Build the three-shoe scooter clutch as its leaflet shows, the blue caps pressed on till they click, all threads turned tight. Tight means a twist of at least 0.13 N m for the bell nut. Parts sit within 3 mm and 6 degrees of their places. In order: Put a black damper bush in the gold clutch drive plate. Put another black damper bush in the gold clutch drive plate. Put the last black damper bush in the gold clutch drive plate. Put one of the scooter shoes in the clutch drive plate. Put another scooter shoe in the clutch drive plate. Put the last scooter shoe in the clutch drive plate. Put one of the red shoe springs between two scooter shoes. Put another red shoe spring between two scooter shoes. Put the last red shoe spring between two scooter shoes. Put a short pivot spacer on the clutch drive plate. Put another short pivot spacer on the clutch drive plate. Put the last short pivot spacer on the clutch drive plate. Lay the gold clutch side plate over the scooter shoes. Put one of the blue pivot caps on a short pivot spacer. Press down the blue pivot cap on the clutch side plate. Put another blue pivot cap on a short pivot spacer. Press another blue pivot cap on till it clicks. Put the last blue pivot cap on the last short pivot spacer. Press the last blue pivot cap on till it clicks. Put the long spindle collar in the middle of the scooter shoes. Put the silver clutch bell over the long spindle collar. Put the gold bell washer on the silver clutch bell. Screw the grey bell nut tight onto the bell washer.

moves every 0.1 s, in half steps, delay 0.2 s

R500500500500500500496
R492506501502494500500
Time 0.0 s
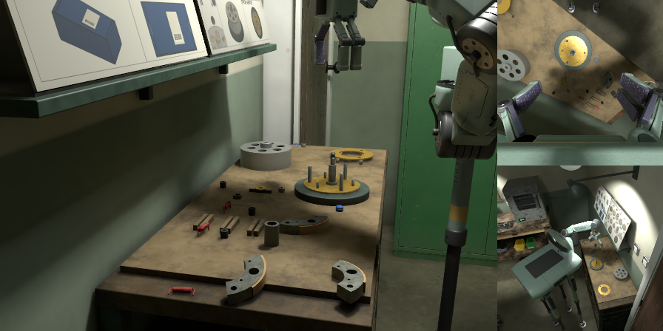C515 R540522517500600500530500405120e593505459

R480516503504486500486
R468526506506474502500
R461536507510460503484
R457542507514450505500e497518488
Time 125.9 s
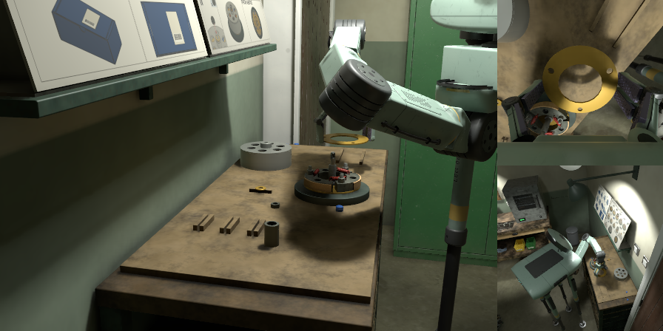C515 R555569561500600501597500526112e548530473

R467472397498500500500e606488423
R467472399e605486437
R469476402e604484449
R474494418e587490462
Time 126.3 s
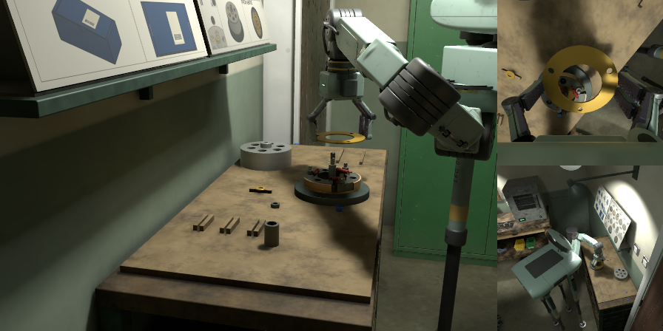C515 R548563540500600501597500525112e571528456

R478516436e558508472
R487542463e535516480
R493556483e531502488
R498552496e523494494
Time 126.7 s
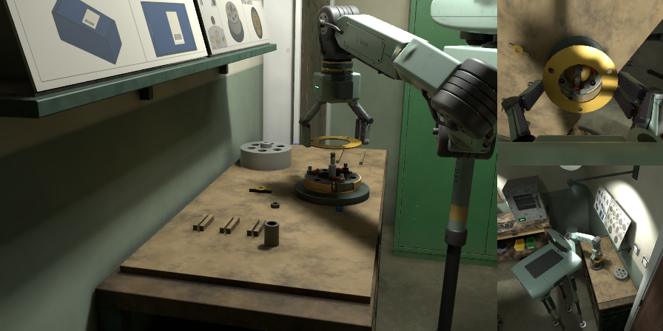C515 R543566526500600501597500526112e584529449

R500536500e510500497
R500522500
R500510500
hold
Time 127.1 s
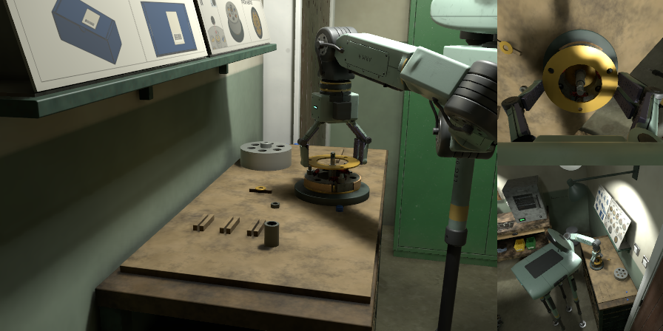C515 R543574526500600500597500526112e587529448

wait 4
R500500500
R500502500
R500504500
R500508500
R500510500
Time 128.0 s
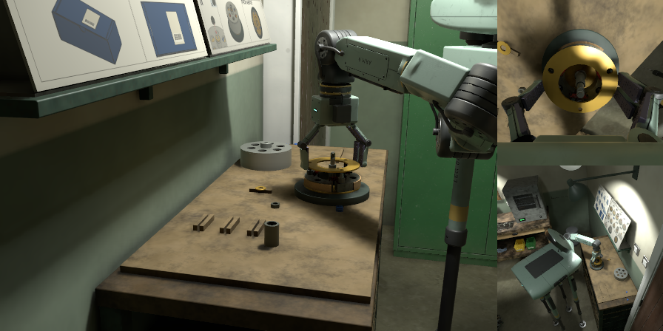C515 R543575526500600500597500526112e587530448

R500512500
R502510500
R500508500
R500504500
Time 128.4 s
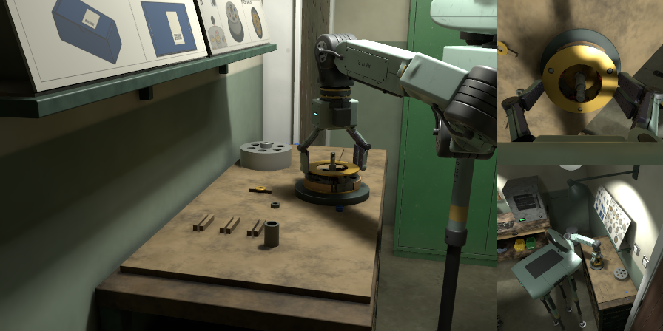C515 R543577526500600500597500526112e587531448

hold
hold
hold
R500500500500500500510
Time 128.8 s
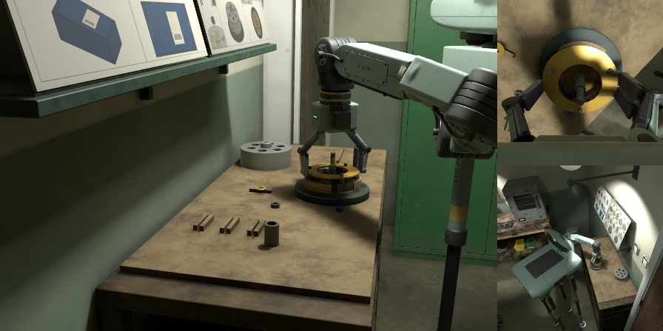C515 R543578526500600500597500526112e587531448

hold
hold
hold
hold
hold
